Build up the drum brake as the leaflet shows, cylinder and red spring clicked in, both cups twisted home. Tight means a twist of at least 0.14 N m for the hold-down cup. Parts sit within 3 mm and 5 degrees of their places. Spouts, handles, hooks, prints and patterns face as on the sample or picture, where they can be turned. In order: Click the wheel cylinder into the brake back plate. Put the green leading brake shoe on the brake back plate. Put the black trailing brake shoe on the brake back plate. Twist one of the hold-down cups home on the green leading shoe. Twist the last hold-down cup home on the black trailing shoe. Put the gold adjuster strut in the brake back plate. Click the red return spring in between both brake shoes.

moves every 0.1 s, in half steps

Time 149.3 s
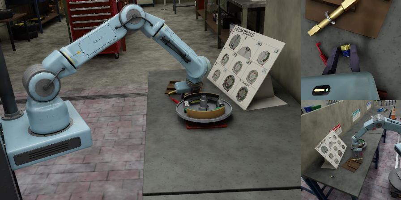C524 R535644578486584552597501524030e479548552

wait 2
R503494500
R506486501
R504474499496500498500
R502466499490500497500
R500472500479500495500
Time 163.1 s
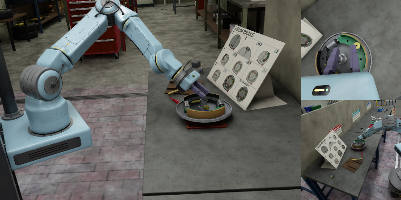C524 R542616513571559462453499412029e454539576

R509482600514474522500e478398419
R508488606511472519500e488416419
R508492610509470516500e498434420
R510496609508470511500
R510500606507472510500
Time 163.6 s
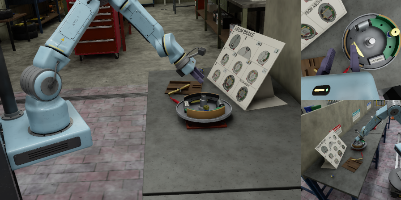C524 R545613544566575489480503402041e452519557

R509500607504472509500
R510500609505472506500
R510504612504470505500
R510508612502470503500
R510510609503472500500
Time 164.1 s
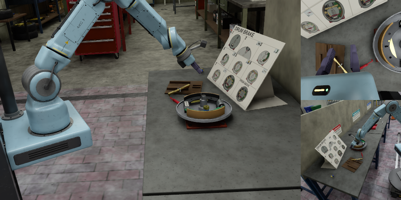C524 R547613574562578508507505400041e459519547

R511512611502472499500
R513512609500472497500
R512512608502472496500
R512514608502472496500
R514516608502472493500
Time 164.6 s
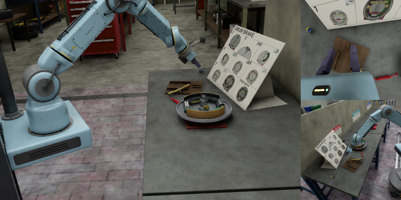C524 R550616601560577523530505405041e467529550

R514518608503472490500
R513518609505472489500
R514522608505472486500
R516526604505472486500
R516530604507472482500
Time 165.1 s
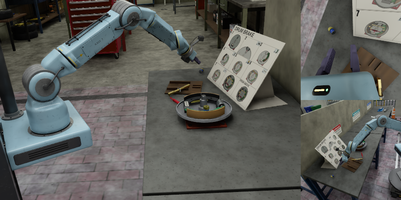C524 R554622633558569543556504417041e475547559

R520534599510474480500
R517538591513476481500
R520540572513480481500
R517536547511484485500
R511532532507490490500
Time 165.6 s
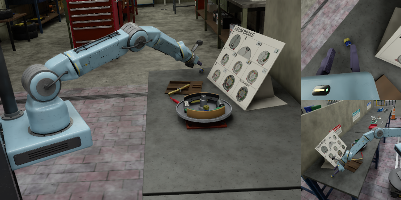C524 R559631654558555560572501430041e478570568

R509518513
R502508506502498499500
hold
R500500500
hold
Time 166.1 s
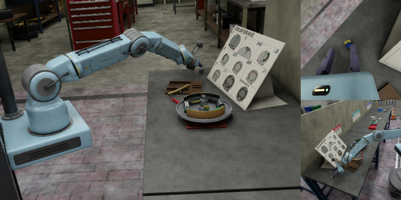C524 R560634656558552563573501432041e479575568

hold
R504510505502494499500
R510518507502490499500
R518524501502490499500
R518520501
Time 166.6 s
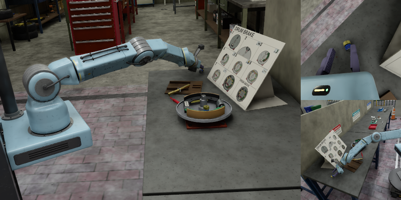C524 R561636657555551566576501435041e484585563

R515524507
R510526510500498500500
R505522511
R503516508
R500512507
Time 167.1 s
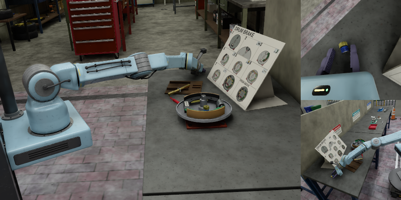C524 R564642659554551567578501437041e481600567

R499506506
hold
hold
R500498500500500500460
hold
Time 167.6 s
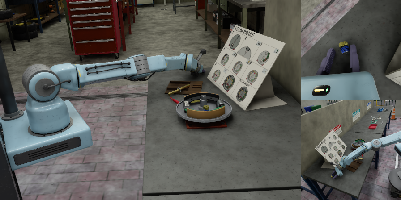C524 R564643660554550567578501437040e480601568

R500500500
hold
hold
hold
hold
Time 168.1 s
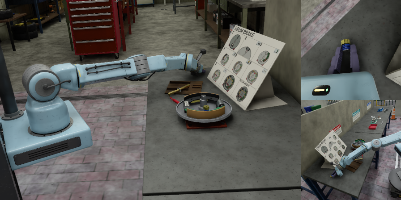C524 R564643660554550567578501437021e480601568

hold
R500482500
R499462498
R492450486497500502500
R484454472492500506500
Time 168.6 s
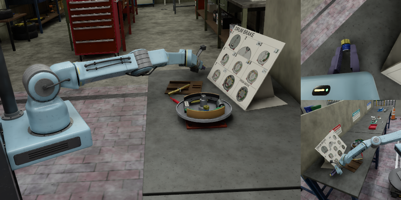C524 R564638659554551567578501437021e483593564

R479460458489500505500
R473470446489498505500e510386456
R467476435489498505500e498382460
R462480424488500507500e486382463
R453484415488500507500
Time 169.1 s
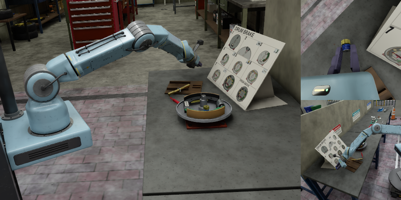C524 R556629643551561561578498438021e485562553

R453488415489498505500
R457492425492498503500e448410513
R461496429494498502500e445424520
R457494425493498500500e451434511
R455496411493498500500e456438497
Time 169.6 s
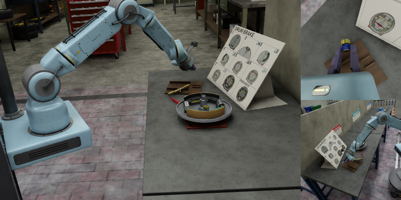C524 R546626623548566558579496439021e471538554

R451496409496498501500
R449498413496496501500
R451502412496496501500
R450504410496496501500
R450506410498496501500
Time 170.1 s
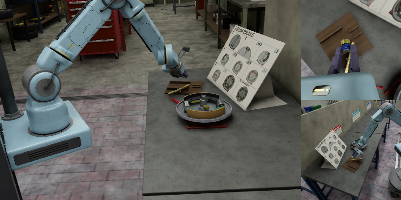C524 R532625594547569555580493440021e463524549

R450506410500496500500
R452508411502494499500
R452510411503494498500
R452514411506494498500e514490445
R452514411510494497500
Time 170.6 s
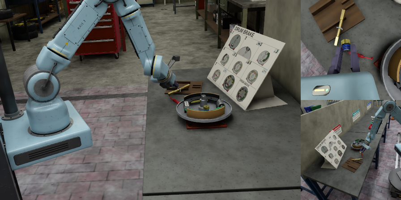C524 R519627569546567559582494443021e463518538

R455518414514492495500
R456524419516492495500
R460530425521492495500
R469532441521494495500
R481534464515496497500
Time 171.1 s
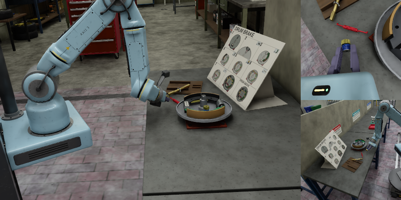C524 R508634548545554571585500447021e474525519

R491530484510496497500
R498520497
hold
R500502500
hold
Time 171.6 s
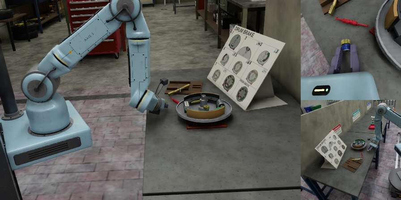C524 R507638545544550574586501449021e479531515

hold
hold
R501510502
R498520501
R498522501
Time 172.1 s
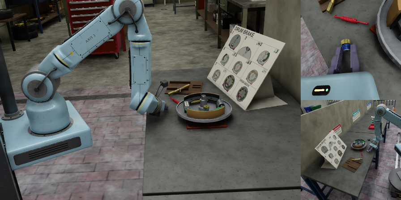C524 R507641546544550574586501448021e480533515

R500518500
hold
hold
hold
R500500500500500500510
R500500500500500500509
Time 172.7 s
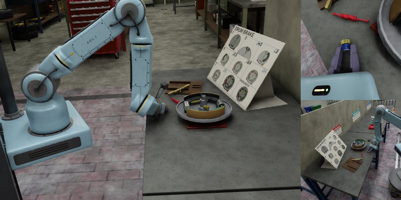C524 R507643546544550574586501449022e482535515

hold
hold
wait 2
R502494499
R505486496
R503472498498500501500
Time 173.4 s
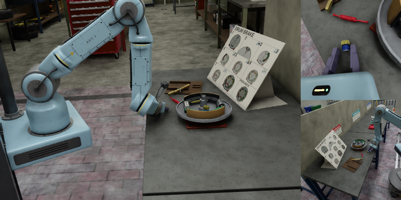C524 R507641545544550574586501448030e481534514

R502462499494500502500
R499470498484500509500
R499484498473500517506
R501490502469500518500
R502492503467500519500
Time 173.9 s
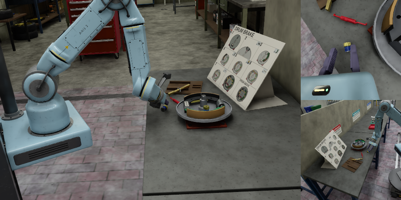C524 R507635545538567564586501449036e470522523

R502494503468500521500
R502494506468500521500
R502494506467502519500
R505496506467502519500e469486545
R505496506467502519500e472500567
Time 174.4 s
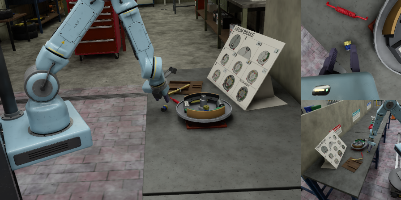C524 R508633546523589540586501449036e460515534

R505496506467500519500e474510583
R503498508468500521500e476518586
R503500508468502521500
R503498508467502519500
R503498508467500519500
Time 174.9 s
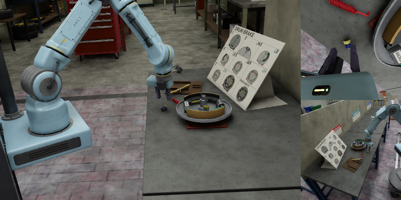C524 R509632548506599511586501449036e454521556

R502498506467500519500
R502500506467502519500
R503500508468500521500
R503500508468500521500
R503500508467500519500
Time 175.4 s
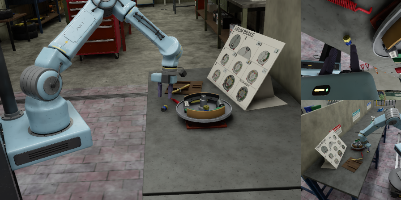C524 R510632550489598484586501449036e452534574

R503500508467500519500
R505500506468500521500
R502500506470500520500
R501506504473500517500
R498510501479500513500
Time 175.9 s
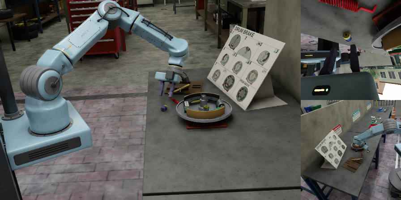C524 R511632552471584454586501448036e455549582

R499510498488500507500
hold
hold
hold
R500522493500498500500
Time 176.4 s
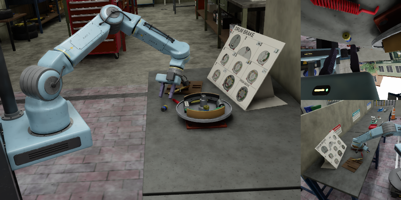C524 R510633552469580449586500448036e455552584

R499542486
R497544485500498500500
R496534491
R494524495
R496514498501500502464
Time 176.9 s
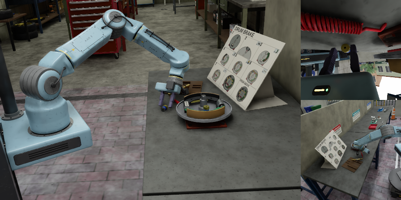C524 R510643549470580449586500449036e457557585

R496506501
R497502502
hold
hold
hold
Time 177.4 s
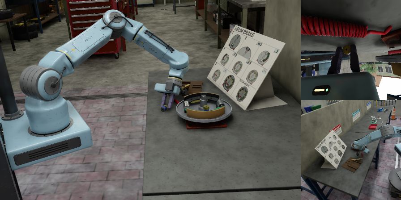C524 R509644549469580449586501449021e457557585

hold
hold
R500488500505500494500
R503478500512500486500
R502476503520500480500
